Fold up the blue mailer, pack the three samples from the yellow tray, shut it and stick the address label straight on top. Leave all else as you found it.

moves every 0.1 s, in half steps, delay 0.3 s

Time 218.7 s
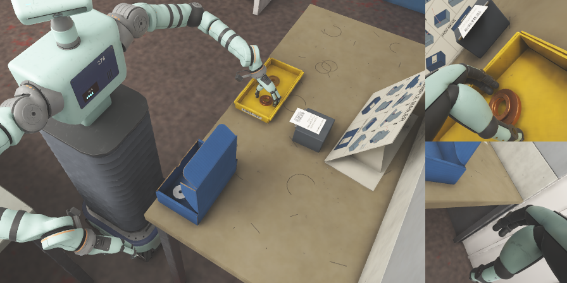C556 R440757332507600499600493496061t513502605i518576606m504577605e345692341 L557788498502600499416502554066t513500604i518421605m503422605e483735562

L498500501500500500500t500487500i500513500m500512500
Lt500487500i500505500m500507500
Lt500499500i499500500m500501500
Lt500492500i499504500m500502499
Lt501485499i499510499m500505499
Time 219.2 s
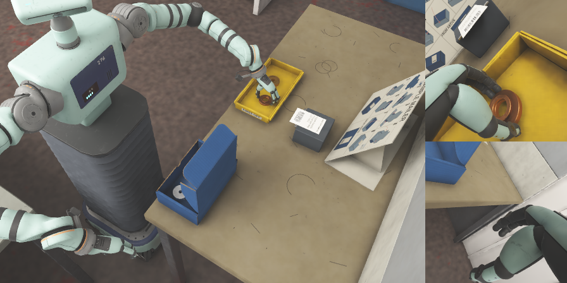C556 R440757332507600499600493496061t513502605i518576606m504577605e345692341 L557788498502600499416502554049t513494604i518432605m503432606e483735561

Lt501479497i500513498m500507498
Lt501479498m500506499
Lt501478497i500513498m500507499
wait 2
L499458502
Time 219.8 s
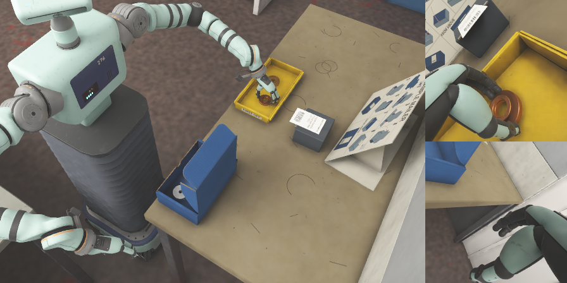C556 R440757332507600499600493496061t513502605i518576606m504577605e345692341 L557788498502600499416502554047t513493604i518434605m503433605e484735561

L500416500
L495396497
L486400490500504500500t501487497i500507499m500506499
L465422470500512500500t499510502i500492502m500498501
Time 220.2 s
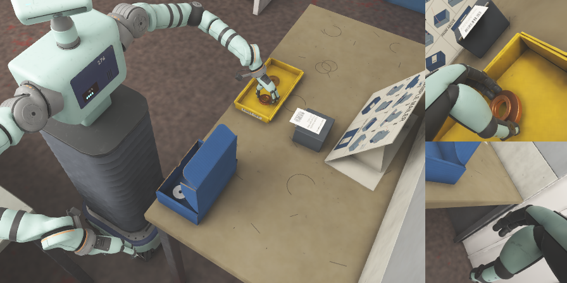C556 R440757332507600499600493496061t513502605i518576606m504577605e345692341 L557785498502600499416502554046t513492604i518434605m503433605e484733562

L456454462500516500500t499513503
L475482479
hold
L499498502
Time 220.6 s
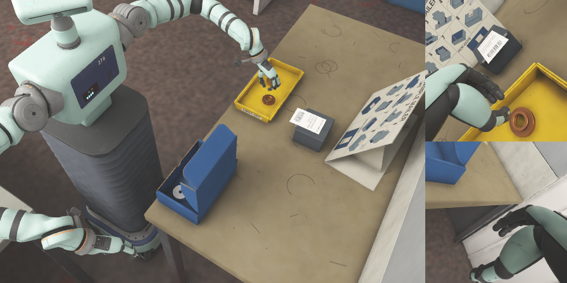C556 R440757332507600499600493496061t513502605i518576606m504577605e345691341 L553766495502600499418503557016t514472602i518446604m503441604e486722565

Lt500499500i500501500m500501500
L501502502500512500500t500499500
L507510504500528500500t500498500
L511514505500536500500i500501500m500501500
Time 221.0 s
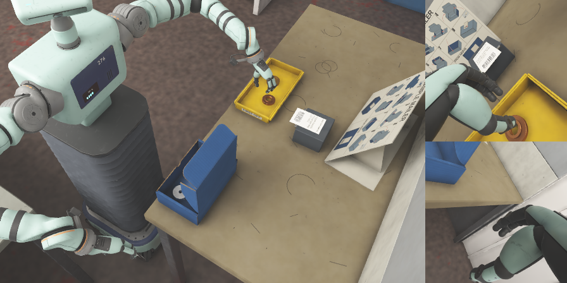C556 R440757332507600499600493496061t513502605i518576606m504577605e345692341 L550764492502600499420502560034t513484605i518437606m503437605e486721565

L511514505500538500500i500502500m500501500
L511514505498538499500t500497500i500503500
L511514505498538499500t500499500i500501500
L511514505500538500500t500498500i500502500m500501500
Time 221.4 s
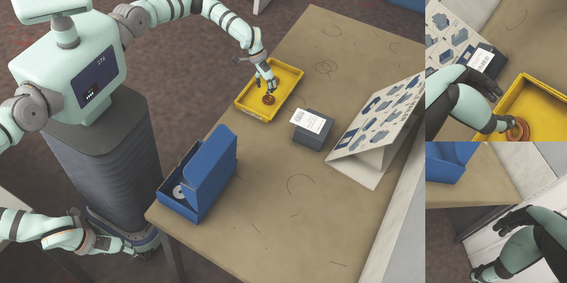C556 R440757332507600499600493496061t513502605i518576606m504577605e345692341 L551766492502600499429502571032t513483605i518438605m503438605e486722564

L511514505501540498500t500493499i500505499m500503500
L512514503501538498500t500498500i500502500
L512514503500538500500t500496499i500503499
L511516505500538500500t500501500i500499500
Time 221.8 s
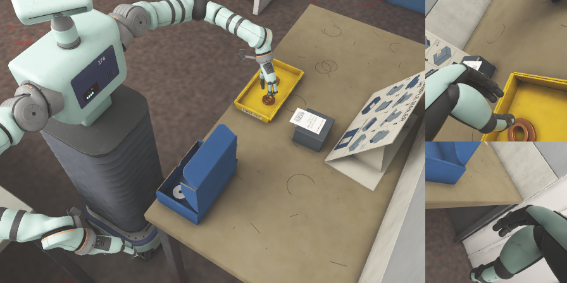C556 R440757332507600499600493496061t513502605i518576606m504577605e345692341 L555770493501600498456502590029t513481605i518441605m503439605e488727560

L511516505501538498500t500499500i500501500m500501500
L509534505501532498500t500502501i500499501
L507560504502524501500t500498500i500501500m500501500
L503552503502514501500t500501500i500499500m500501500
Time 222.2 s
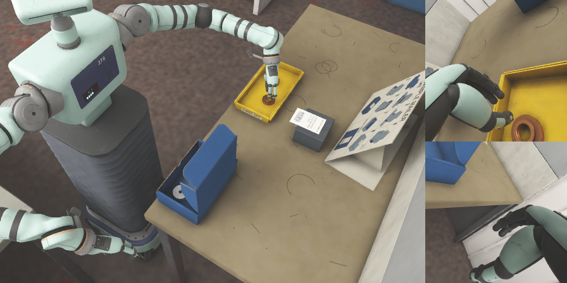C556 R440757332507600499600493496061t513502605i518576606m504577605e345691341 L557773494500600497481503598021t513477604i517444605m503442605e492731553

L500520500t499500500i501500500m500501500
Lt500501500i501500500m500501500
hold
hold
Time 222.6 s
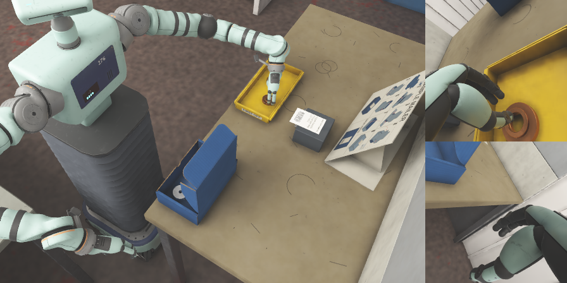C556 R440757332507600499600493496061t513502605i518576606m504577605e345691341 L560784495499600497503503600021t513477604i517444605m503443605e496735544

Li499500500
L498500501
L498504501
L497506503
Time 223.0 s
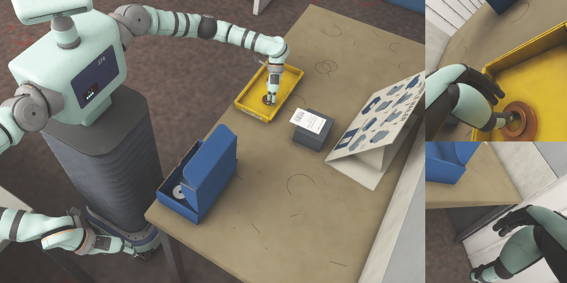C556 R440757332507600499600493496061t513502605i518576606m504577605e345691341 L559784495500600497504503600021t513478604i518444605m503444605e496735544

L497506503
L498508501
L498508501
L499508502
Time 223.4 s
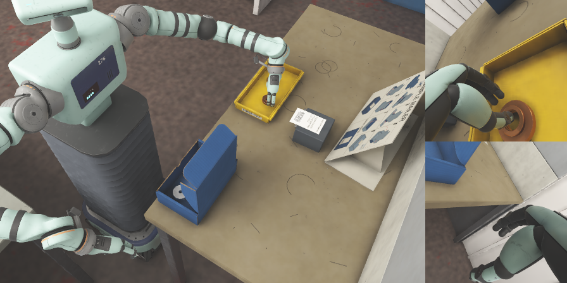C556 R440757332507600499600493496061t513502605i518576606m504577605e345691341 L559786495500600497503503600021t513478604i517444605m503444605e495736544

L499506502
L498502501
L498502501
hold
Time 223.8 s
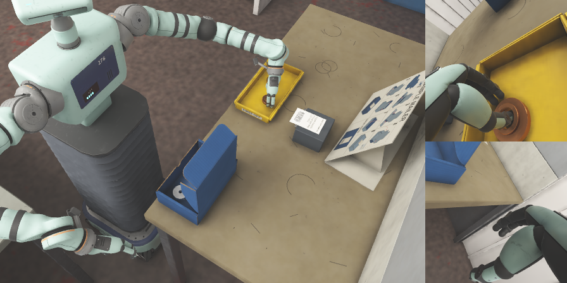C556 R440757332507600499600493496061t513502605i518576606m504577605e345691341 L559788495500600497504503600021t513478604i517444605m503444605e495737543

hold
L498502499500502500500
L498502499502502501500t500495499i500503499m500502499
Lt501490498i500506499m500503499
L498502501502500499500i500506499
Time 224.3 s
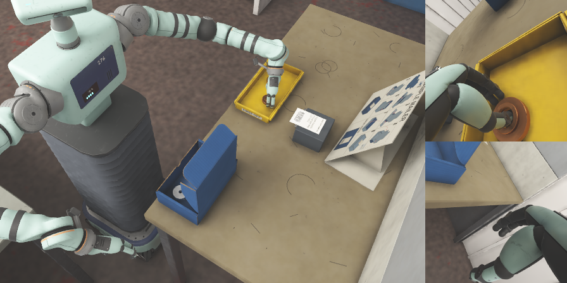C556 R440757332507600499600493496061t513502605i518576606m504577605e345692341 L559788495500600498504502600021t513478604i517444605m503444605e495737543

L498502499504500499500t501488497i500507498m500504499
Lt501489497i500507498m500504499
L498500501502500501500
L499500502504500501500t501489497i500508498m500503500
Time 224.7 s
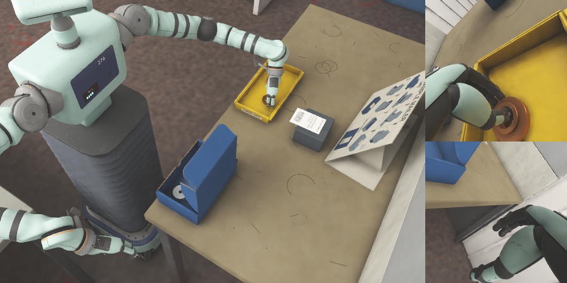C556 R440757332507600499600493496061t513502605i518576606m504577605e345692341 L559789495500600500504500600012t513471603i517448604m503446604e496737542

Lt501489496m500504499
Lt501489496i499509497
Lt501488496i499510497m501504499
hold
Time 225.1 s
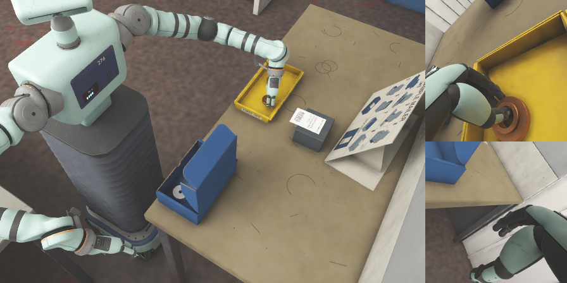C556 R440757332507600499600493496061t513502605i518576606m504577605e345691341 L559789495500600502504498600009t513470603i518449604m503448604e496736542

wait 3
L497492503
L497482503
L499474502
L498472501
L498470501
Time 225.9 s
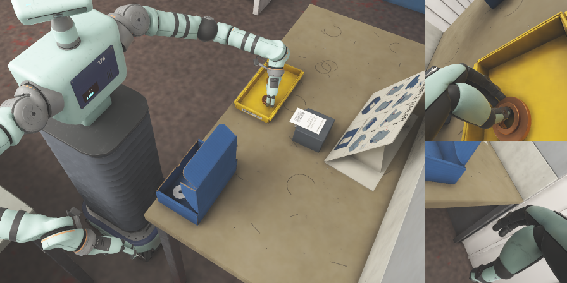C556 R440757332507600500600493496061t513502605i518576606m504577605e345692341 L559788495499600502504498600009t513471604i518449605m504449605e496736542

L498472499
L498482499
hold
hold
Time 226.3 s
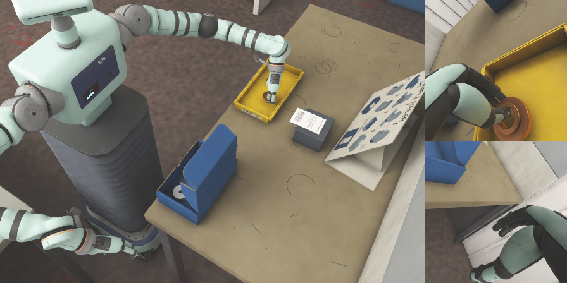C556 R440757332507600499600493496061t513502605i518576606m504577605e345691341 L559782495500600502504498600009t513471604i518449605m504449605e496734544

L489456493
L476418483
L460414471t503487495i500508497
L447430459
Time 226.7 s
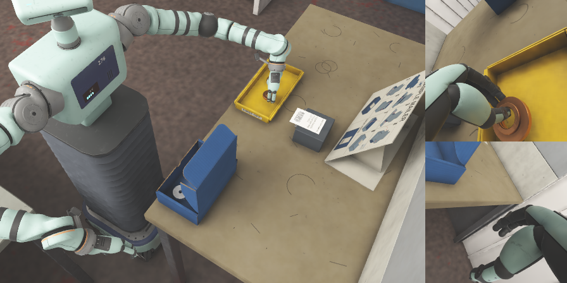C556 R440757332507600499600493496061t513502605i518576606m504577605e345691341 L559781495499600502504498600009t513471604i518449605m504449605e496733544

L436456446500498500500
L428478437
L424488434498498501500
L422490434498496501500
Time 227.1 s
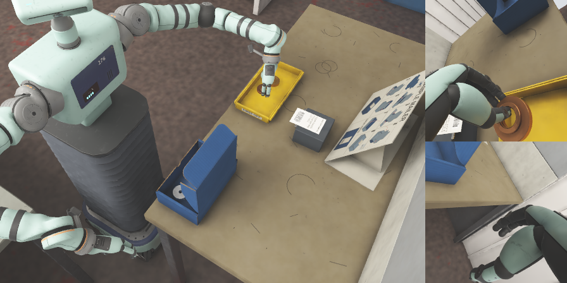C556 R440757332507600499600493496061t513502605i518576606m504577605e345691341 L550764487501600503504497600009t514471604i518449605m504449605e495727551

L422492436
L422492436499498502500
L422492434499496502500
L422492434
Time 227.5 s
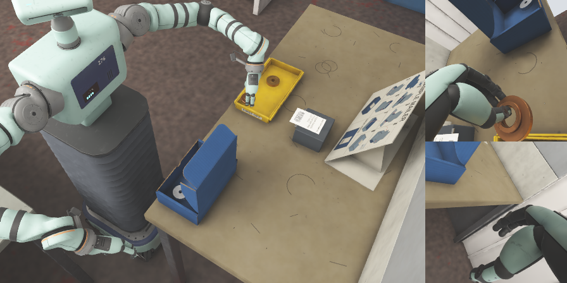C556 R440757332507600499600493496061t513502605i518576606m504577605e345691341 L534763472501600503501497600008t515470603i518449605m504449605e494727553

L424492436498498501500
L424492436498498501500e513520460
L424492436498498499500e515522450
L424492436500496500500e518518447
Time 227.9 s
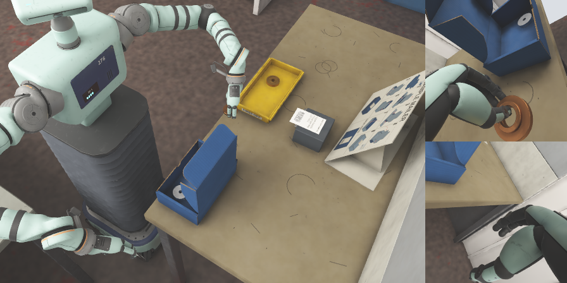C556 R440757332507600499600493496061t513502605i518576606m504577605e345691341 L517762458500600503499497600008t515470603i518449605m504449605e496728549

L424492436e519516437
L429490442499498502500
L455492465
L484496490498500499500t500488496i499509497
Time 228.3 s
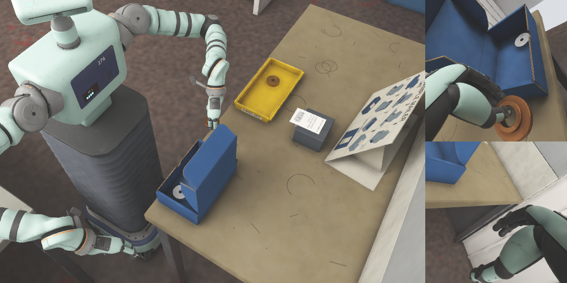C556 R440757332507600499600493496061t513502605i518576606m504577605e345692341 L503761445500600503497497600008t515470603i518449605m504449605e500732539

hold
hold
L501496504t501487495i499510497m500505498
hold
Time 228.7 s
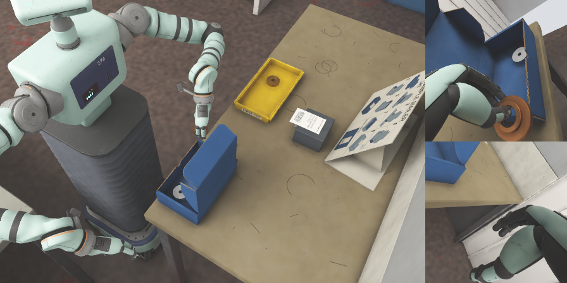C556 R440758331507600500600493496061t513502605i518576606m504577605e345691341 L493760437500600503496497600008t514470604i518449605m504449605e502733530

hold
L501496504
L501496504
hold
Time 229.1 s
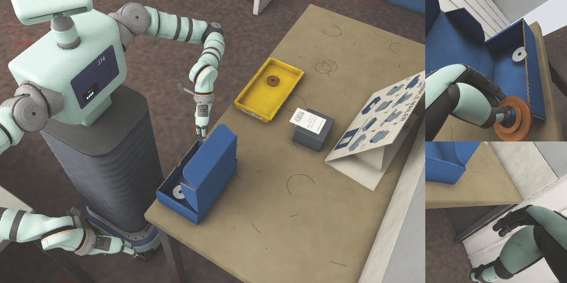C556 R440757332507600499600493496061t513502605i518576606m504577605e345691341 L494760437500600502496498600008t514471604i518449605m504450604e502733530

hold
L485502463
L474508421
L469510405
L467510404e493520401
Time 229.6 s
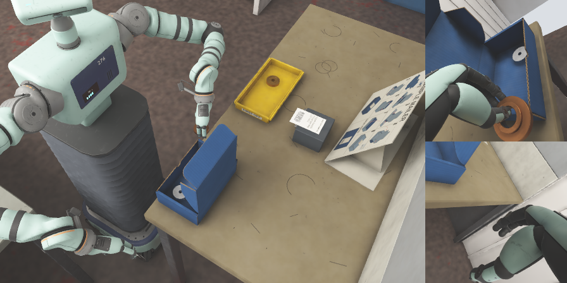C556 R440757332507600500600493496061t513502605i518576606m504577605e345691341 L494760437500600502496498600008t514471604i518449605m504450604e502733530

L469514407e486522403
L473522414
L490544435
L505566458
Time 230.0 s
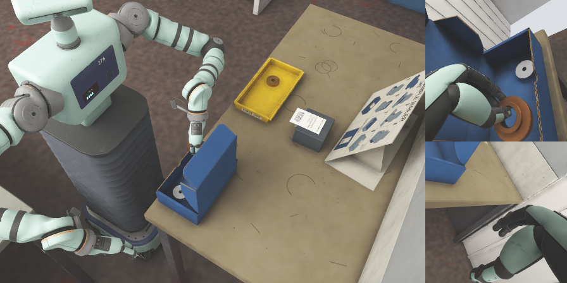C556 R440758331507600500600493496061t513502605i518576606m504577605e345691341 L488763418500600503496497600008t514471604i518449605m504450604e502737510

L512572478
L511562490
L507546498
L502534501
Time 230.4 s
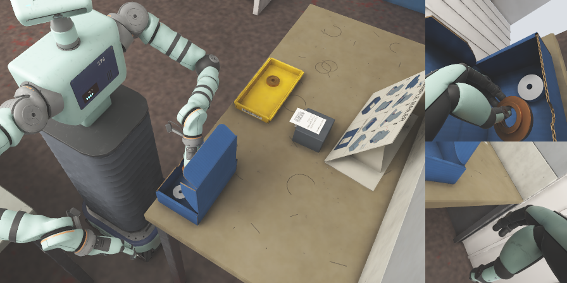C556 R439757331507600500600493496061t513502605i518576606m504577605e345691341 L485771403500600503496497600008t514471604i518449605m504450604e497742496

L499530502
L501528504t500489497i499507498m500503499
L501516504t500496499i500503499m500501500
Lt500501500i500499500m500499500
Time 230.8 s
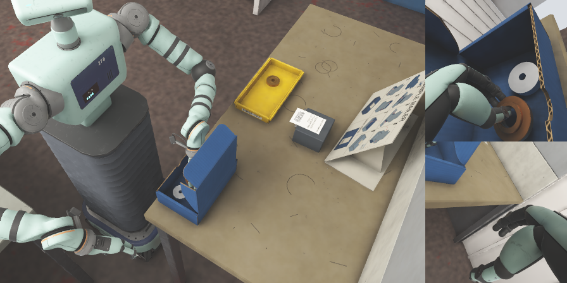C556 R440757331507600500600493496061t513502605i518576606m504577605e345691341 L487785401500600503496497600008t514471604i518449605m504450604e494748496

Lt500501500m500499500
Lt500502500i500498500m500498500
Lt500502500i500497500m500497500
L499498502t500502500
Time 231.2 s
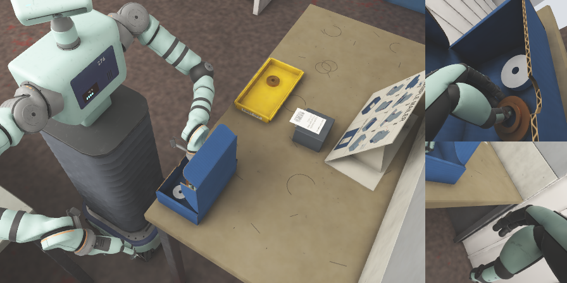C556 R440757331507600500600493496061t513502605i518576606m504577605e345691341 L487789401500600502496498600011t514472604i518448605m504449605e493750496

Li500497500
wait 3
L495456505t500502500i500496501m500499500
L492418508t500503500i500495501m500498500
L489418510t500505500i500496500m500495500
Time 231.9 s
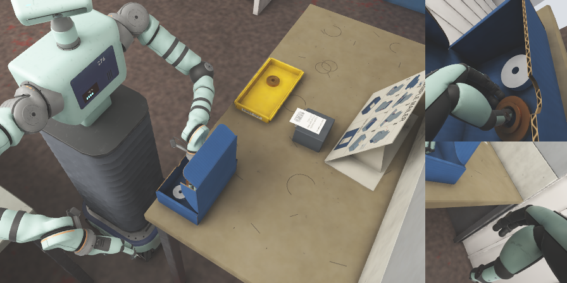C556 R440757331507600500600493496061t513502605i518576606m504577605e345691341 L487789401500600502496498600016t514475604i518446605m504446605e493750496

L486430513t499503500i500499499m500497500
L489438520t499507501i500496500m500493501
L493446527t499503500i500498500m500497500
L502458546t500507500i500494500m500493500e514486535
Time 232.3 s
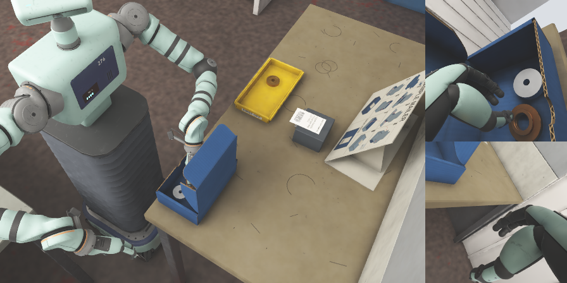C556 R440757331507600500600493496061t513502605i518576606m504577605e345691341 L486778401500600502496498600021t514477604i518442606m504445605e496744496

L511468569499500502500t500502500i500499500m500498500
L518476588498500501500t500507500i500494500m500494500
L526482598t500503500i500498500m500498500
L529486603500500500500t500507500i500493500m500493500
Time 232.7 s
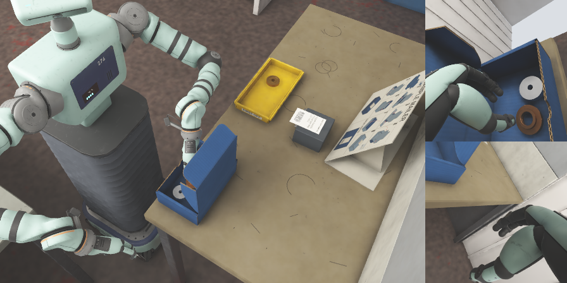C556 R440757331507600500600493496061t513502605i518576606m504577605e345691341 L485765408501600502496498600032t513483604i518438605m504438605e500739500

L531488601500498500500t500502500i500498500m500498500
L540490598500490500500t500506500i500494500m500494500e485484602
L552494592499480502500t500502500i500498500m500498500
L562500587499474502500t500505500i500496500m500496500
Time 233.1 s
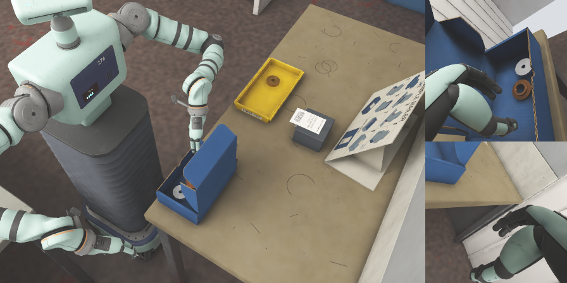C556 R440757332507600500600493496061t513502605i518576606m504577605e345691341 L490761428500600500496500600042t513488604i518433605m504433605e502736521

L567502584502470501500t500502500i500498500m500498500
L567502584502468501500t500503500i500497500m500497500
L567502582502468499500t500502500e467474568
L567502582501468498500t500502500i500498500m500498500e466476559
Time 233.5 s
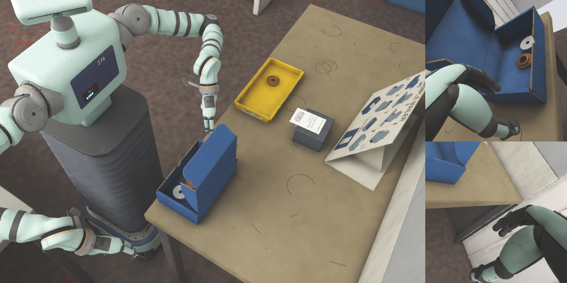C556 R440757332507600500600493496061t513502605i518576606m504577605e345691341 L501760447500600499483501598051t513492605i518429605m504429605e498732543

L565502582500466500500t500503500i500498500m500498500
L565502582502466501500t500502500
L565502582502468499500t500502500i500498500m500498500
L565502582501468498500
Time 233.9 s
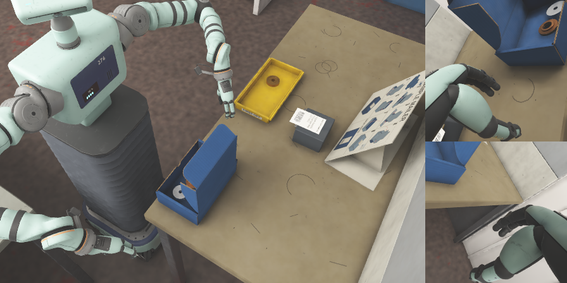C556 R440757332507600500600493496061t513502605i518576606m504577605e345691341 L514761463500600500462500593056t513495605i518426605m504426605e490725558

L565502582500468500500t500502500i500498500m500498500
L566502580500468500500e480486522
L566502580501468498500t500502500i500498500m500498500
L565502582502468499500m500499500
